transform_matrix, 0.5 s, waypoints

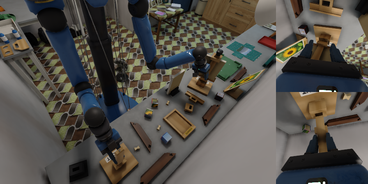R 670 -134 977, 56 16 -81, -27 96 0, 29. L 409 555 974, 9 43 -90, -92 -31 -24, 57. Base. Camera 834 -133 1639, -55 27 -79, 41 91 3
right matrix: -0.781 -0.270 0.563 0.670 -0.220 0.963 0.157 -0.134 -0.585 -0.002 -0.811 0.977; gripper: 0.029
left matrix: 0.383 -0.920 0.087 0.409 -0.848 -0.313 0.429 0.555 -0.367 -0.238 -0.899 0.974; gripper: 0.057
base: 0.000 0.000 0.000

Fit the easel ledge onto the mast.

right matrix: -0.780 -0.270 0.564 0.670 -0.220 0.963 0.157 -0.134 -0.585 -0.002 -0.811 0.978; gripper: 0.000
left matrix: 0.790 -0.613 0.011 0.490 -0.600 -0.770 0.217 0.546 -0.124 -0.178 -0.976 0.934; gripper: 0.053
